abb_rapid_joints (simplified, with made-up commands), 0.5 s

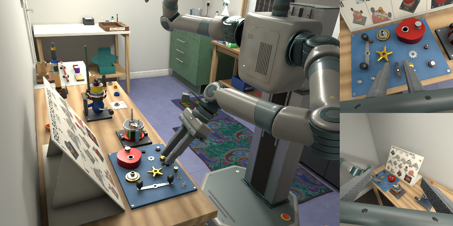R joints 74 70 -13 130 -72 77 34, 458 -266 497, 62 66 -42, 65 -73 -20, 128. L joints 74 48 -90 127 -142 77 78, 618 196 38, 60 -7 -80, -12 -99 0, 34. Torso joints 626. Base. Camera 952 869 575, -40 -80 -45, -91 42 5
T_ROB_R: MoveAbsJ [74.2,69.9,-13.1,130.3,-71.9,76.8,33.7], v10, fine, tool0;
T_ROB_R: g_MoveTo 128.0;
T_ROB_L: MoveAbsJ [74.2,48.4,-89.9,127.3,-141.7,77.4,77.7], v10, fine, tool0;
T_ROB_L: g_MoveTo 34.1;
Set_torso [625.8];
Set_base [0.0,0.0,0.0];

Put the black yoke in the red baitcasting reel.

T_ROB_L: MoveAbsJ [72.9,48.1,-90.3,126.6,-143.1,76.4,77.3], v30, fine, tool0;
T_ROB_L: g_MoveTo 22.1;
Set_base [0.2,0.2,0.0];
